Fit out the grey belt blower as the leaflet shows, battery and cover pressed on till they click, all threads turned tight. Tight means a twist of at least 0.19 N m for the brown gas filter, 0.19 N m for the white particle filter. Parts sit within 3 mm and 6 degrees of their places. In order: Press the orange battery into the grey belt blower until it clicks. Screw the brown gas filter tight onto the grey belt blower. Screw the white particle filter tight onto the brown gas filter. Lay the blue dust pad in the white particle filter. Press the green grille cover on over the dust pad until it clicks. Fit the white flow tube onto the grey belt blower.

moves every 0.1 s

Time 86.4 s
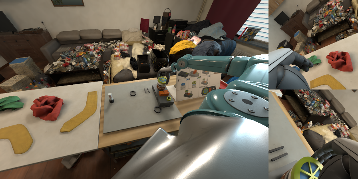C545 R556610387500600500446500584077t515501624i522592625m504593625e608540310 L386516261500600500567500425096t515512623i521394624m504394625e386510186 E458545

R500499500t500494500i500505500m500505500
R500490500t500490500i500510500m500510500e503503497
R498481499t500497500i499503500m500502500
R489479496t500499500i499500500m501501500
R478483494t500503500m501497500
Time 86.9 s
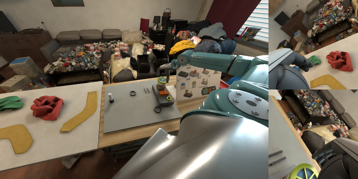C545 R553603386500600500446500584088t515495624i521598626m504599625e608540309 L386516261500600500567500425096t515512623i521394624m504394625e385510186 E458545

R466492492t500503500
R459500489t500514501i500493501m500495500
R455504488t500504500i500496500
R455505488t500503499m500495500
R454506488t500500499i500499499m500495500
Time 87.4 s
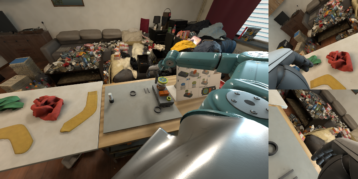C545 R531603380501600500446501584076t516503624i521593626m504593625e603540316 L386516261500600500567500425096t515512623i521394624m504394625e386510186 E458545

R455506488t500503499i500498499m500495500
R455505488t500504500i500497500m500495500
R455505488t499506500i500495500m500495500
R455506488i500495500m500495500
R455506488t500506500i500496500m500495500
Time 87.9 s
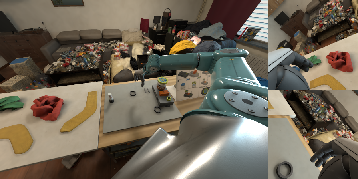C545 R507606374501600500446501584062t515509624i521587625m504585625e590542328 L386516261500600500567500425096t515512623i521394624m504394625e386510186 E458545

R455505488i500495500m500495500e465502522
R455505488t500504500i500495500m500495500e464502520
R455505489t500504500i500495500m500495500e463503518
R455506488t500504500i500495500m500495500e461504516
R455505488t500504500i500495500m500496500e459504514
